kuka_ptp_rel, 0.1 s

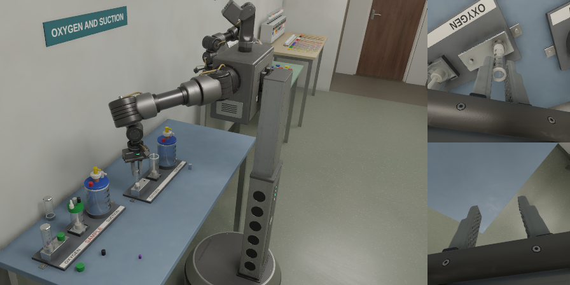R joints 113 66 -121 135 -77 0 -72, 358 -399 284, 0 0 -100, 75 -66 0, 52. L joints 80 53 -112 115 -65 -17 109, 401 353 129, 0 0 -100, 64 76 0, 17. Torso joints 883. Base. Camera -401 1607 1052, 30 -84 -46, -93 -36 6

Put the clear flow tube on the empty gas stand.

L: GRIP(27.8)
